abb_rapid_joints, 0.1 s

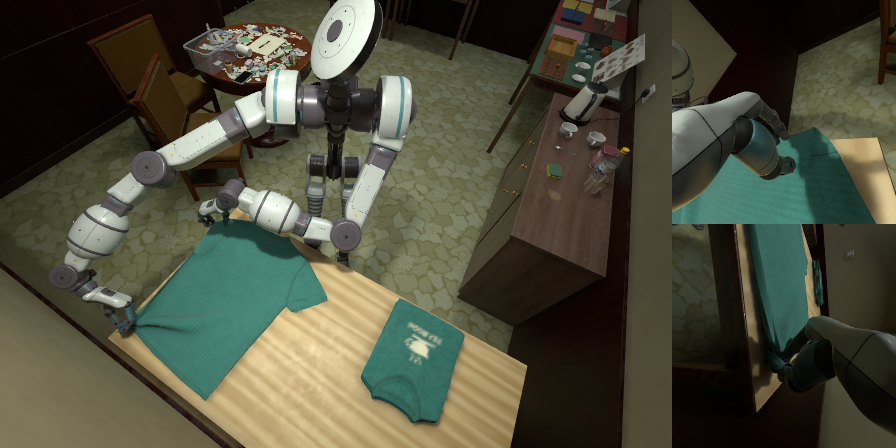R joints 80 62 -95 31 -14 74 13, 702 -741 842, 66 7 -75, -11 99 0, 0, tips 21 55 151, 33 69 155, 5 63 153. L joints 64 -15 -88 97 38 -71 14, 264 -487 894, 2 0 -100, 2 100 0, 34, tips 21 -31 154, 29 -85 155, 6 -86 155. Torso joints 517. Base. Camera 1006 -14 2012, -56 2 -83, -3 100 5
T_ROB_R: MoveAbsJ [80.3,61.6,-95.4,31.4,-14.3,73.9,13.4], vmax, fine, tool0;
T_ROB_R: g_MoveTo 0.0;
T_ROB_R: Set_thumb [21.5,54.7,150.8];
T_ROB_R: Set_index [32.7,68.8,155.0];
T_ROB_R: Set_middle [5.3,63.2,152.6];
T_ROB_L: MoveAbsJ [63.7,-15.3,-88.3,96.7,38.3,-70.7,13.9], vmax, fine, tool0;
T_ROB_L: g_MoveTo 34.2;
T_ROB_L: Set_thumb [21.5,-30.8,153.7];
T_ROB_L: Set_index [29.4,-85.0,155.0];
T_ROB_L: Set_middle [5.9,-85.8,154.6];
Set_torso [517.3];
Set_base [0.0,0.0,0.0];

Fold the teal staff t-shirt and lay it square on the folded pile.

T_ROB_R: Set_thumb [26.1,85.1,135.5];
T_ROB_R: Set_index [28.4,42.5,142.6];
T_ROB_R: Set_middle [6.4,54.8,148.3];
T_ROB_L: MoveAbsJ [61.1,-15.9,-88.8,96.4,30.6,-72.9,22.4], vmax, fine, tool0;
T_ROB_L: g_MoveTo 34.3;
T_ROB_L: Set_thumb [21.7,-30.6,153.9];
T_ROB_L: Set_index [29.4,-84.8,155.0];
T_ROB_L: Set_middle [6.0,-85.7,154.9];
